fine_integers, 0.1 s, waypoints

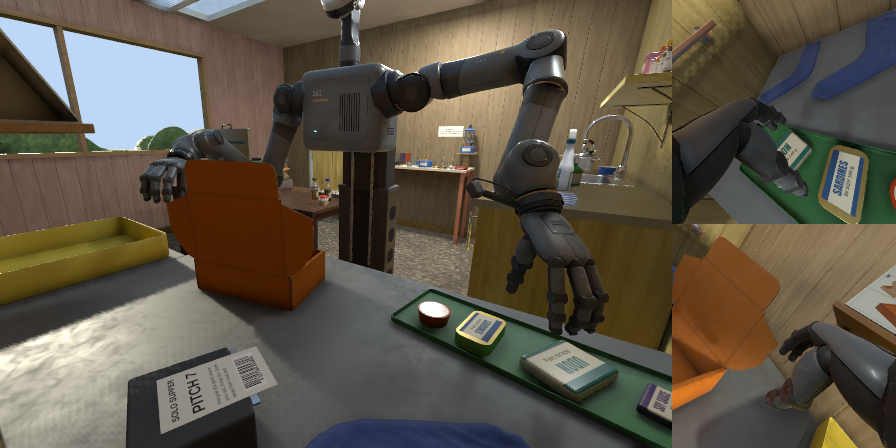R 571 -183 191, 41 29 -87, 71 50 50, 60, tips 17 9 123, 27 85 124, 6 86 125, -16 85 121. L 458 562 102, 4 -4 -100, -80 -59 -1, 94, tips 17 9 123, 29 -102 125, 6 -102 125, -18 -103 121. Base. Camera 966 524 339, -82 -51 -27, -53 85 1
57079,-18275,19126,13042,25032,6723,6014,1665,875,12331,2704,8497,12448,560,8582,12496,-1602,8519,12097,45795,56224,10203,27887,-14059,850,9444,1702,886,12312,2863,-10184,12469,560,-10233,12471,-1757,-10250,12149,0,0,0

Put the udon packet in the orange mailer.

57117,-18278,19113,12982,25022,6669,6090,1615,850,12357,2666,8496,12404,560,8614,12518,-1568,8647,12093,45887,59260,10009,28957,-11804,847,9429,1719,856,12306,2859,-10179,12471,560,-10268,12472,-1733,-10271,12144,-1,0,1
